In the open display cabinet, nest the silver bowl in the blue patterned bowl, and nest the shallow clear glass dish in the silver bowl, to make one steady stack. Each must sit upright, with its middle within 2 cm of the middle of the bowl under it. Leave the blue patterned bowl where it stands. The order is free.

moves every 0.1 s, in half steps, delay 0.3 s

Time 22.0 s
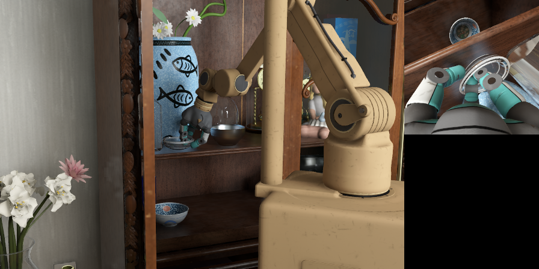C510 R489579667463591517417460539007t500479618i509505620m491505620e557470588

Rt500514491i484491486m515491486
hold
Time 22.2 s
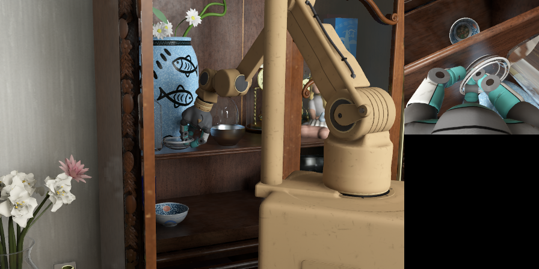C510 R489579667463591517417460539004t500480619i508505619m493504619e557470588

hold
Rm515492487
R500496500
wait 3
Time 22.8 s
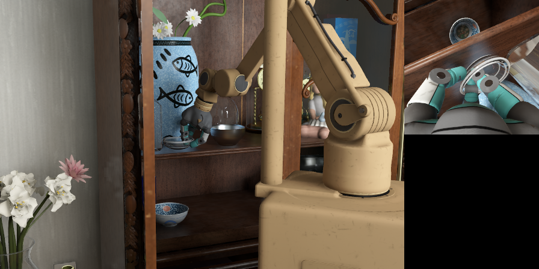C510 R489579667463591517417460539004t500480618i508505619m493504619e557470588

R518478498497508496500
R536456497494516493500
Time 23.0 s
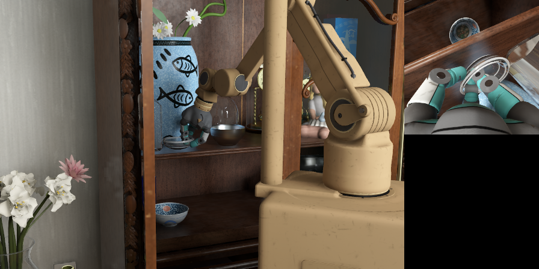C510 R489578667463592517417460539004t500480618i508505619m493504619e557470588

R552436496492522491500i484491486
R558426496490526490500
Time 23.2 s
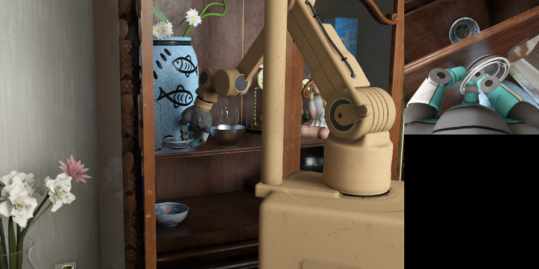C510 R490577667465592517417461541004t500480618i508505619m493504619e558469587

R565422499489528486500t500515490i482489483m517490484
R568426503489528486500t500517488i479488480m519489481
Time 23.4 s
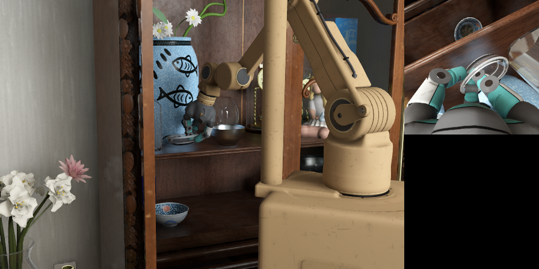C510 R496571667469594517420465548004t500480618i508505619m493504619e561465584

R570440512489530486500t500519486i477487476m521488477
R575456526489530488500
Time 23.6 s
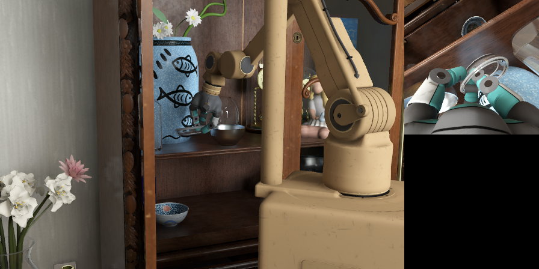C510 R502563667476596516423471557004t500480618i508505619m493504619e565461580

R577472538489528488500
R579484545489528488500t500518486
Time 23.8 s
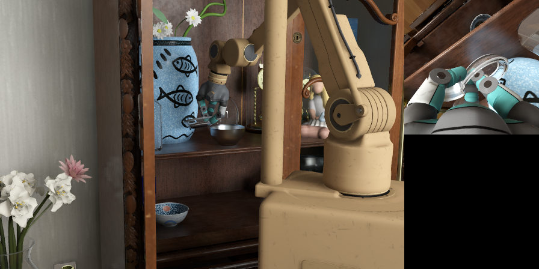C510 R510556668482597514429478567003t500481618i508504619m493504618e568459577

R565494540490522490500
R549496531492516491500
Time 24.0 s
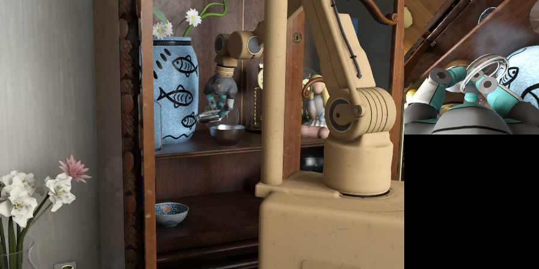C510 R518553672488599511435483574003t500481618i508504619m493504618e570459578

R526498515497510495500
R509498504
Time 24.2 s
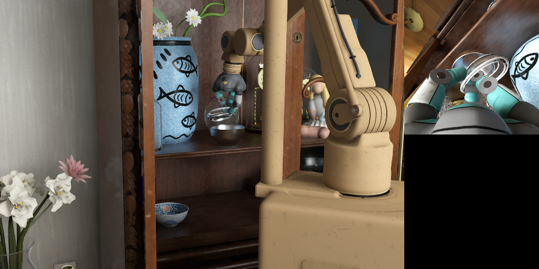C510 R525552677493599508442489580003t500481618i508504619m493504618e571461581

Ri478488477
hold
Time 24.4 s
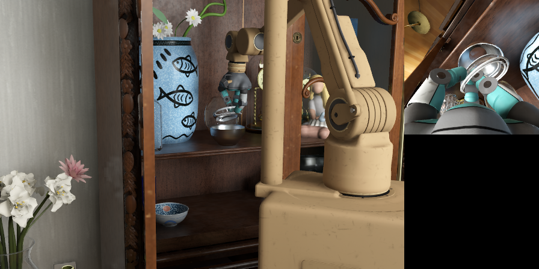C510 R528552679495600507445492583003t500481618i508504619m493504618e572461583

R500500500m521488478
R500510502493500495500
R498524502486500491500
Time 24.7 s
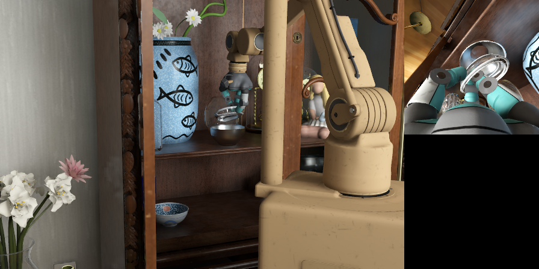C510 R528552679495600507445492583003t500481618i508504619m493504618e572461583

R495538505479500488500
R497542505476500484500
